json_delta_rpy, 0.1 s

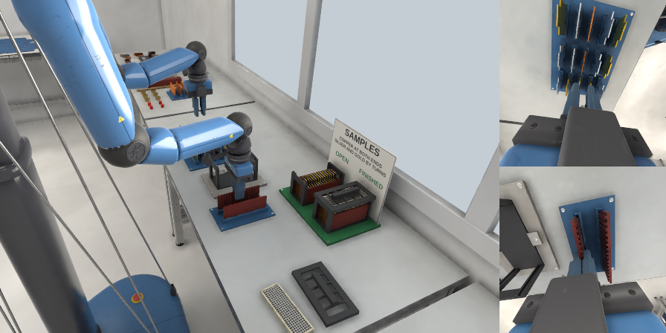R 435 -80 859, 0 0 -100, 1 -100 0, 6. L 452 344 947, 0 0 -100, -100 -2 0, 16. Base. Camera 122 -825 1478, 36 76 -54, 91 -41 2

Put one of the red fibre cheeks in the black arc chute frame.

{"right": {"position": {"x": 0.1, "y": 0.5, "z": 18.9}, "grip": 0.00}}
